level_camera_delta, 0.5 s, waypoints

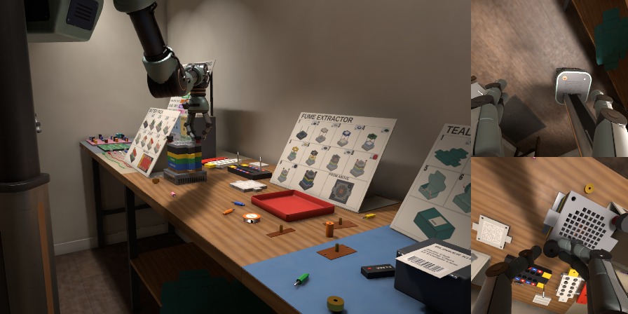R -140 170 1399, 0 100 0, -85 0 52, 25, tips 0 -21 145, 12 21 146, -12 22 146. L -758 129 1278, 0 100 0, 99 0 -14, 126, tips 0 75 145, 12 -74 147, -12 -74 147. Base. Camera 350, 0 18 98, 100 0 0

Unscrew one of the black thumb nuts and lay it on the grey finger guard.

R498500498500634500502t500499500i500501500 L500500500500500500500 B500500500
